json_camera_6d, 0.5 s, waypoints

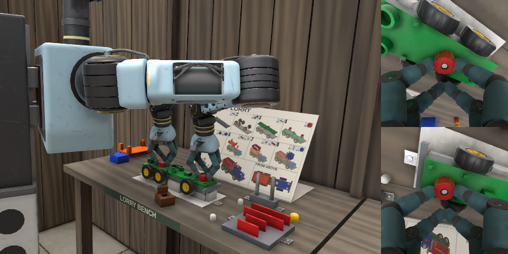R 48 142 965, 4 93 36, -91 -11 40, 19, tips 18 -18 129, 19 18 130, -19 5 130, -19 -4 130. L -93 115 1085, 1 93 38, -98 -8 20, 20, tips 19 18 130, 19 -18 131, -19 -5 130, -19 5 130. Base. Camera 389, 4 -98 -18
{"right": {"position": [0.048, 0.142, 0.965], "rotation": [-0.417, 0.344, -0.842, -0.908, -0.113, 0.403], "gripper": 0.019, "thumb": [0.018, -0.018, 0.129], "index": [0.019, 0.018, 0.130], "middle": [-0.019, 0.005, 0.130], "ring": [-0.019, -0.004, 0.130]}, "left": {"position": [-0.093, 0.115, 1.085], "rotation": [-0.216, 0.370, -0.904, -0.976, -0.075, 0.203], "gripper": 0.020, "thumb": [0.019, 0.018, 0.130], "index": [0.019, -0.018, 0.131], "middle": [-0.019, -0.005, 0.130], "ring": [-0.019, 0.005, 0.130]}, "base": [0.000, 0.000, 0.000]}

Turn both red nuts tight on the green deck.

{"right": {"position": [0.048, 0.141, 0.964], "rotation": [-0.419, 0.343, -0.841, -0.907, -0.112, 0.406], "gripper": 0.005, "thumb": [0.019, 0.004, 0.119], "index": [0.018, -0.019, 0.107], "middle": [-0.019, -0.031, 0.102], "ring": [-0.019, 0.031, 0.102]}, "left": {"position": [-0.090, 0.114, 1.083], "rotation": [-0.444, 0.345, -0.827, -0.894, -0.114, 0.433], "gripper": 0.005, "thumb": [0.019, -0.008, 0.118], "index": [0.020, 0.021, 0.107], "middle": [-0.019, 0.028, 0.104], "ring": [-0.019, -0.028, 0.104]}, "base": [0.000, 0.000, 0.000]}
